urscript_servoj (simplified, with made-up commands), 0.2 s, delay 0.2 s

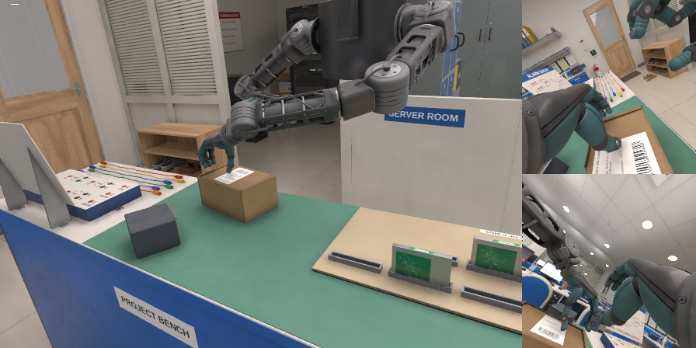R joints 32 51 -79 133 -57 -78 95, 473 -119 221, 87 4 -50, 50 -1 87, 50, tips 15 14 124, 24 79 126, 6 79 125, -10 40 66. L joints 66 12 -78 61 108 -45 -45, 589 -112 123, -9 -30 -95, -25 93 -27, 50, tips 15 -14 125, 21 -79 126, 4 -80 126, -13 -80 121. Torso joints 382. Base. Camera 1102 745 465, -57 -74 -36, -76 64 -10
right: servoj([0.5664, 0.8873, -1.3858, 2.3158, -1.0031, -1.3644, 1.6638])
right: rq_move(121)
right: set_thumb([0.015, 0.014, 0.124])
right: set_index([0.024, 0.079, 0.126])
right: set_middle([0.006, 0.079, 0.125])
right: set_ring([-0.010, 0.040, 0.066])
left: servoj([1.1498, 0.2054, -1.3627, 1.0606, 1.8847, -0.7904, -0.7802])
left: rq_move(121)
left: set_thumb([0.015, -0.014, 0.125])
left: set_index([0.021, -0.079, 0.126])
left: set_middle([0.004, -0.080, 0.126])
left: set_ring([-0.013, -0.080, 0.121])
set_torso([0.382])
set_base([0.000, 0.000, 0.0000])

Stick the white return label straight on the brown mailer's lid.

right: servoj([0.5667, 0.8889, -1.3855, 2.3162, -1.0025, -1.3632, 1.6647])
right: set_index([0.024, 0.079, 0.125])
right: set_middle([0.006, 0.080, 0.125])
right: set_ring([-0.010, 0.041, 0.066])
left: servoj([1.1632, 0.1359, -1.3168, 0.9108, 1.9128, -0.8493, -0.8662])
set_base([0.000, 0.000, 0.0001])
